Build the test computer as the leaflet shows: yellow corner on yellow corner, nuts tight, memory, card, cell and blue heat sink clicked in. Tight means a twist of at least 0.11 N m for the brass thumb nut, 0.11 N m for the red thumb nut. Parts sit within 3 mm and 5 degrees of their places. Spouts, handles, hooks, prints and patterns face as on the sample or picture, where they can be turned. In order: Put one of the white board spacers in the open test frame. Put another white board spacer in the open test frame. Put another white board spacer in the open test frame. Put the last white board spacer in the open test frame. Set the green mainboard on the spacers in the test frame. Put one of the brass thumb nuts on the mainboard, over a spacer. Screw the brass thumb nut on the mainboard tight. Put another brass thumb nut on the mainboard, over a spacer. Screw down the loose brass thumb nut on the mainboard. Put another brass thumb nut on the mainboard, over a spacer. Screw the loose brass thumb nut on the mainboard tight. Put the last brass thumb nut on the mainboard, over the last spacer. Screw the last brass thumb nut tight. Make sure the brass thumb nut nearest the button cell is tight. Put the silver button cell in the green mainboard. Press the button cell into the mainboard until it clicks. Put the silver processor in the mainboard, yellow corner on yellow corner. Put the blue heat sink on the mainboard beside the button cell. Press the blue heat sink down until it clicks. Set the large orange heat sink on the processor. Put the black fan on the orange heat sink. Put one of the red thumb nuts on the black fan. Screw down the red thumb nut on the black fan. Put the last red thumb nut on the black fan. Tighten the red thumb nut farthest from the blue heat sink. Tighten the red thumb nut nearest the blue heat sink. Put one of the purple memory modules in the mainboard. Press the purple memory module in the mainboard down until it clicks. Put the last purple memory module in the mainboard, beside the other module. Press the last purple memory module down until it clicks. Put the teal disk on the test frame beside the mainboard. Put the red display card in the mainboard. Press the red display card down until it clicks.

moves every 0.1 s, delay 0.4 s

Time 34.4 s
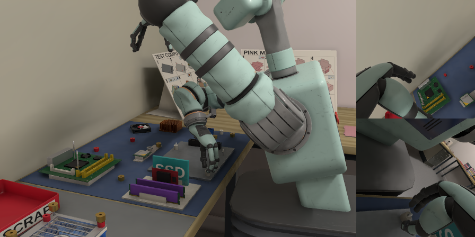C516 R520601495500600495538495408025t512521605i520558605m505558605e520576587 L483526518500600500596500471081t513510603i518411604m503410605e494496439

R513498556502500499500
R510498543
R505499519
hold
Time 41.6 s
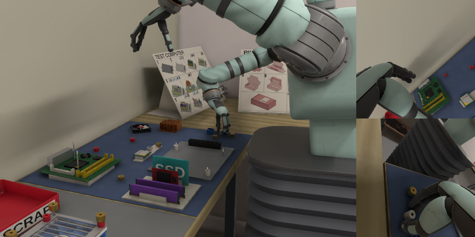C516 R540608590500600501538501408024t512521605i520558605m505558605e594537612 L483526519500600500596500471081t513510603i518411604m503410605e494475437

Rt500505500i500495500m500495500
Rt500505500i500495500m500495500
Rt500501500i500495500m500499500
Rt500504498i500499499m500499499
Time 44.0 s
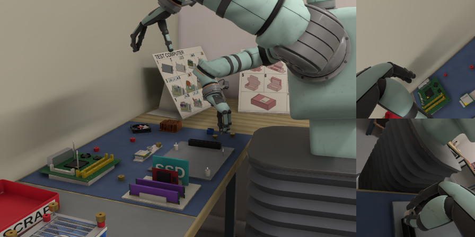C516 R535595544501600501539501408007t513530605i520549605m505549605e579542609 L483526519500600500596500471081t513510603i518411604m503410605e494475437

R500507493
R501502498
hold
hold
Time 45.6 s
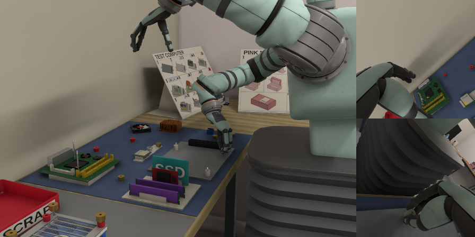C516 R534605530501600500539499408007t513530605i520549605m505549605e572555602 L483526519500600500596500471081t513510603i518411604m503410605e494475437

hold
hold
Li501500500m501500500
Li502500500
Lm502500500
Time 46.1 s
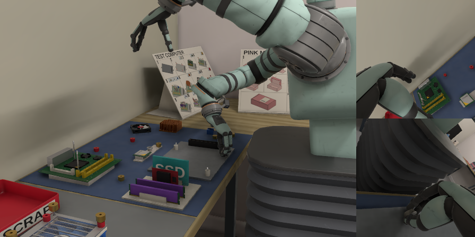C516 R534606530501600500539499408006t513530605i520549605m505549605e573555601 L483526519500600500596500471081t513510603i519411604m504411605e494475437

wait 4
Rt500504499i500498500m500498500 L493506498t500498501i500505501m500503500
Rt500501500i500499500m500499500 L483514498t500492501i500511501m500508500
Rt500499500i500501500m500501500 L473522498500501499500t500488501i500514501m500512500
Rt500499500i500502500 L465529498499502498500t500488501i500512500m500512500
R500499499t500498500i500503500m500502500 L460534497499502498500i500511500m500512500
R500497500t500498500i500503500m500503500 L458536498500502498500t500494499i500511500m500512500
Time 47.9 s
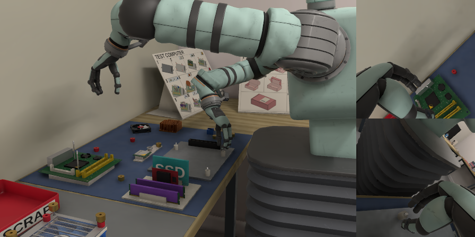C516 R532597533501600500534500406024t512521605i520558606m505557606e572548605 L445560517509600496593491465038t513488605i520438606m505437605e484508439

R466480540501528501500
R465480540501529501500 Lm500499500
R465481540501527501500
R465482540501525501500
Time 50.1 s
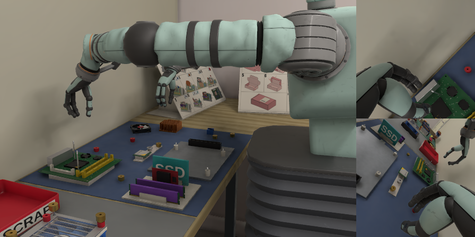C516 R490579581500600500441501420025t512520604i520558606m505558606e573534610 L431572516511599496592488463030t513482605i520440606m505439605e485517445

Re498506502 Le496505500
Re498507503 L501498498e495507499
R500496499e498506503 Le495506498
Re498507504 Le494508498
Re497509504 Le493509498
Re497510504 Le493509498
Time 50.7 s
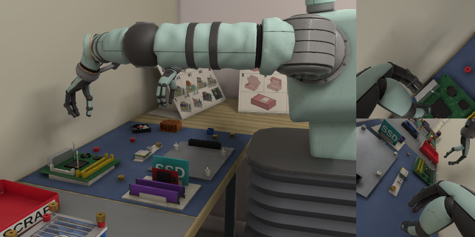C516 R490579581500600501441501419025t512520604i520558606m505558606e573535611 L431571516511599496592488463030t513482605i520440606m505439605e484518444

Re497510504 L501496499e493510499
Re496510504 Le493511499
Re496510504 Le493511499
R501497498e496510504 Le493510499
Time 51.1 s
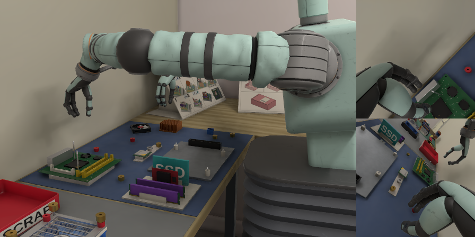C516 R490579581500600501441501419025t512520604i520558606m505558606e573538613 L431571516511599496592488463030t513482605i520440606m505439605e481521442

Re496511504 Le493511500
Re495512503 L501498498e493512500
Re495511503 Le493512500
Re495511503 L502498499e493512501
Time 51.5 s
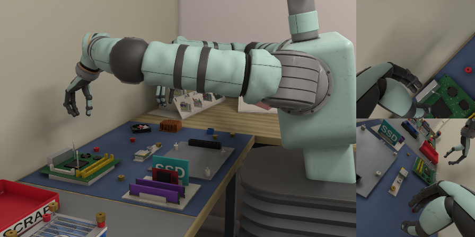C516 R490579581500600501441501420025t512520604i520558606m505558606e572542615 L431571516511599496592488463030t513482605i520440606m505439605e477525440

R501499499e495513503 L501499499e493513501
Re495512502 Le494512502
Re495510502 L501499498e495510502
R501498499 Le497506501
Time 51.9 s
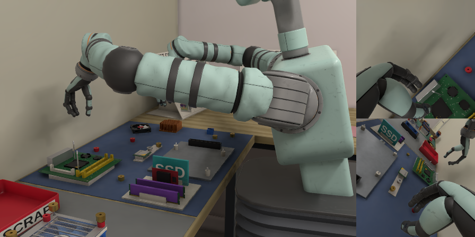C516 R490579581500600501441501420025t512520604i520558606m505558606e571547617 L431571516511599496592488463030t513482605i520440606m505439605e474530439

R501500499 L502500499
L501499499
Re496505500 Le498506503
R501500498
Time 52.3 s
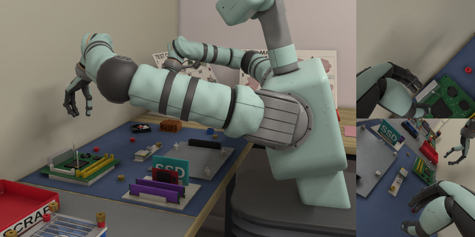C516 R489579581500600501441501420025t512520604i520558606m505558606e571550617 L431572516511599496592488463030t513482605i520440606m505439605e472534438

hold
hold
hold
L495505498
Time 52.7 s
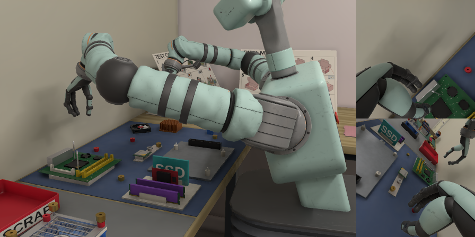C516 R490579581500600500441501420025t512520604i520558606m505558606e570551618 L431572516511599496592488463030t513482605i520440606m505439605e472535438

L487513499500501499500
L479522499
L472528498499502499500
L471532498499502498500
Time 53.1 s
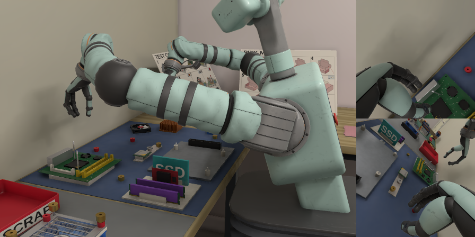C516 R490579581500600500441500420025t512520604i520558606m505558606e571550618 L430572516511599496592488463030t513482605i520440606m505439605e471535439

L474533498
L483527498500501500500
L492519498
L498509498
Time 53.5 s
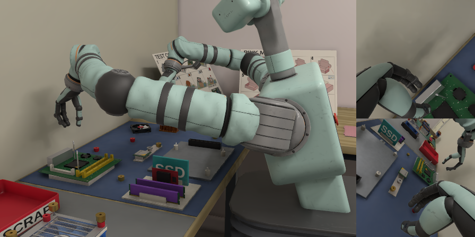C516 R489579581500600500441501420025t512520604i520558606m505558606e571551618 L418584516514599494591485461030t513482605i520440606m505439605e470544444

L500502499500500500500
hold
hold
L501506498
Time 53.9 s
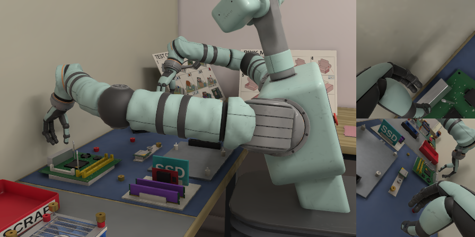C516 R490579581500600500441501420025t512520604i520558606m505558606e571550618 L413593516515599494590484460030t513482605i520440606m505439605e470550447

L501513498
L501514499
L501512499
L502510499
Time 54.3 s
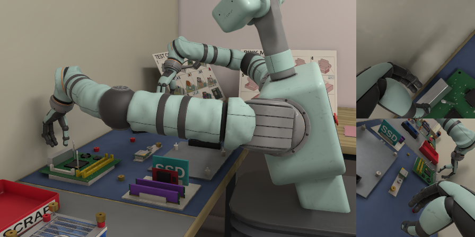C516 R490579581500600500441501420025t512520604i520558606m505558606e571550618 L413594516515599494590484460030t513482605i520440606m505439605e470551448

L502508499
L501507499
L501505498
L501502498
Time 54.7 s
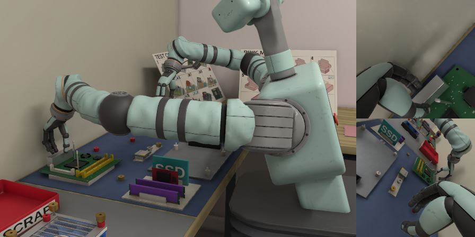C516 R490579581500600500441501420025t512520604i520558606m505558606e571551618 L413601516515599494590484460030t513482605i520440606m505439605e470554448

hold
hold
Lt500497500i500504500m500502500
Lt500494500i500506500m500505500
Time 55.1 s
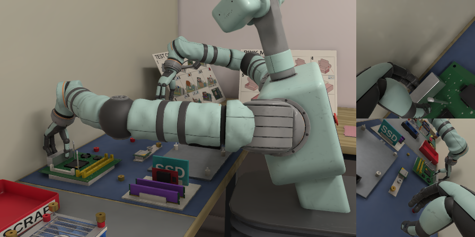C516 R490579581500600500441501420025t512520604i520558606m505558606e571551618 L413604516515599494590484460030t513482605i520440606m505439605e470555448

hold
Lt500495500i500506500m500505500
Lt500496500i500506500m500505500
Lt500501500i500501500m500505500
Lm500505500
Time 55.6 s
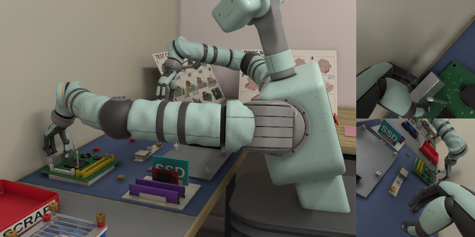C516 R490579581500600500441501420025t512520604i520558606m505558606e571551618 L413604516515599494590484460023t513479605i520444606m505442605e470555448

Lt501491498i499506498m500502499
Lt502482495i499510497m500505497
Lt502476492i499512496m499507496
hold
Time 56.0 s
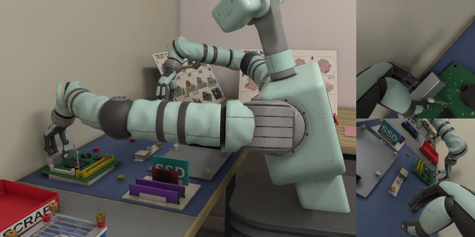C516 R490579581500600500441501420025t512520604i520558606m505558606e571551618 L413604516515599494590484460019t513478605i520446606m506448606e470555448

Lm499508496
Li498512496
hold
hold
L502490499
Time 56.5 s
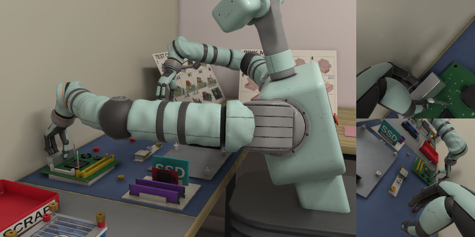C516 R490579581500600500441501420025t512520604i520558606m505558606e571551618 L413604516515599494590484460015t513476605i521448605m505448605e470555448

L503480499
L508469499
L516461500e501478496
L526463501500499500500
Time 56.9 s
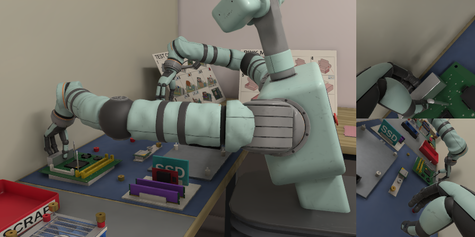C516 R489579581500600500441501420025t512520604i520558606m505558606e571551618 L413604516515599494590484460015t513476605i521448606m505448605e470555448

L534469502
L540477503
L543483504
L544488504
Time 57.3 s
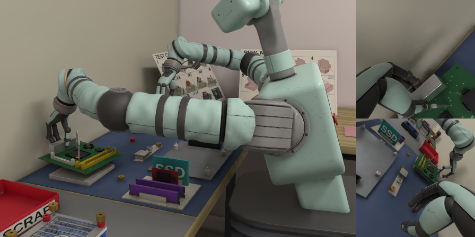C516 R490579581500600500441501420025t512520604i520558606m505558606e571550618 L419589517514599494591485460015t512476605i521449605m505448604e470546444

L545492504t504478492i497511496m500507498
L546494504500499499500
L546496504
L546498504
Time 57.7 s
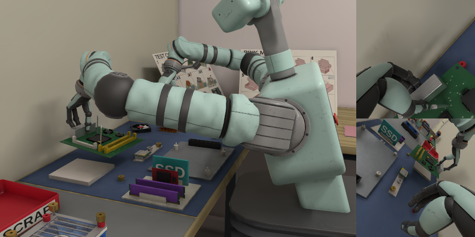C516 R489579581500600500441501420025t512520604i520558606m505558606e571551618 L435582519513599494591486461015t512476605i521449605m505448604e471539439

L546499505499499498500
L545500505
L545502504
L544506504
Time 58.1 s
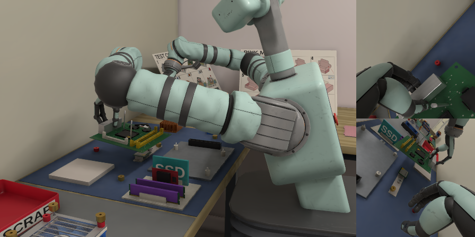C516 R490579581500600500441501420025t512520604i520558606m505558606e571551618 L457581521513599495591486461015t513476605i520449605m506448605e472533439

L543510504
L539516503
L533521502
L521522501
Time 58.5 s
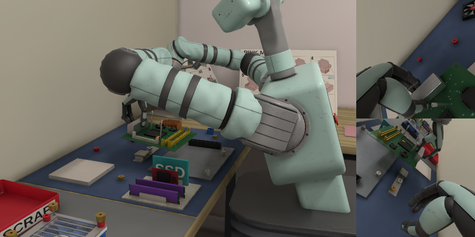C516 R490579581500600500441501420025t512520604i520558606m505558606e570551618 L475583524514599494591485462015t513476605i520449605m506448605e475528445

L510519500
L504509499
L501501499
hold
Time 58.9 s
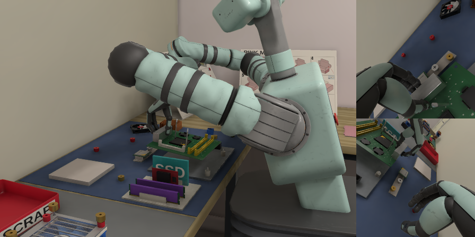C516 R490579581500600500441501420025t512520604i520558606m505558606e570551618 L490592526514599494591485462015t513476605i520449605m506448605e476528452

hold
hold
hold
hold
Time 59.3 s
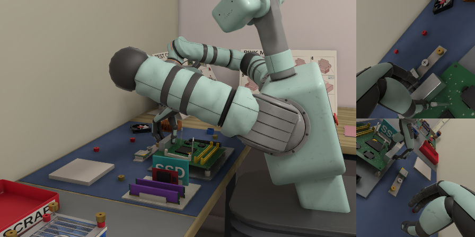C516 R489579581500600500441501420025t512520604i520558606m505558606e570551618 L492596526515599494591484462015t513476605i520449605m506448605e476530453

L500497499
R501498499
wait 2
L499497499498498496500
L498497500497497492500
L499497500498498494500
hold
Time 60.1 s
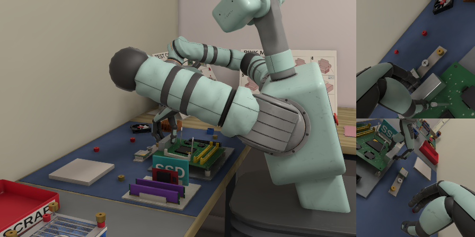C516 R490579581500600500441501420025t512520604i520558606m505558606e570551618 L491596526515599494591484462015t513476605i520449605m506448605e476530453

hold
hold
hold
L500502498500500499500
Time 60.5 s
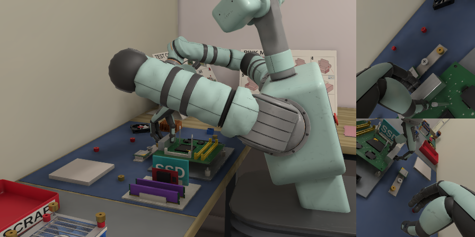C516 R489579581500600500441501420025t512520604i520558606m505558606e570551618 L491596526522597492591477466015t513476605i520449605m506448605e476531453

L500505498501500498500
L501504498
L501502499
L501501499
L501501499
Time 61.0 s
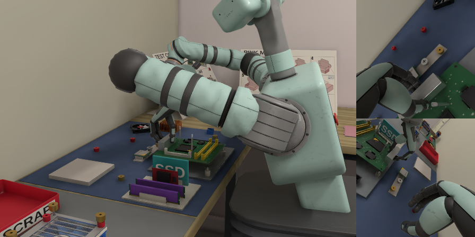C516 R490579581500600500441501420025t512520604i520558606m505558606e570551618 L491597526523597493591476465015t513476605i520449605m506448605e475532453

L501501499
L501501499
L501501499
L501500499
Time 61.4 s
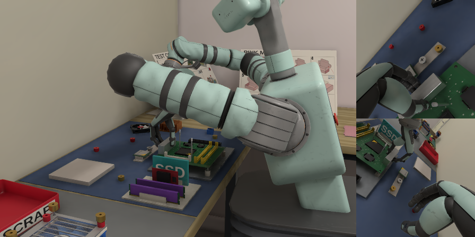C516 R490579581500600500441501420025t512520604i520558606m505558606e570551618 L491599526523597493591476465015t513476605i520449605m506448605e475533453

L501500499
L501500499
hold
hold
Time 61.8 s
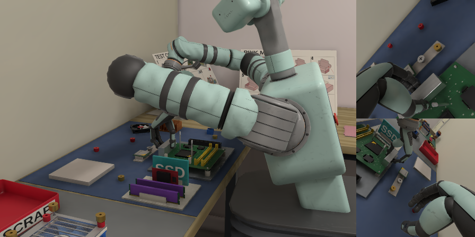C516 R489579581500600500441501420025t512520604i520558606m505558606e570551618 L491600526523597493591476465015t513476605i520449605m506448605e475534453

hold
L501499499500500500500t501488497i499506498m500503499
Lt501500500i500501500m500501500
Lt500501500i500499500m500499500
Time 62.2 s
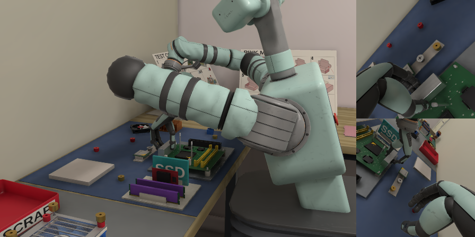C516 R489579581500600500441501420025t512520604i520558606m505558606e570551618 L491601526523597493591476465015t513476605i520449605m506448605e475535453

Lt500501500i500498500m500498500
Lt500501500i500498500m500497500
L501498498t500502500i500497500m500497500
Lt500507499i500491500m500492500
hold
Lt500504499
Lt500501500
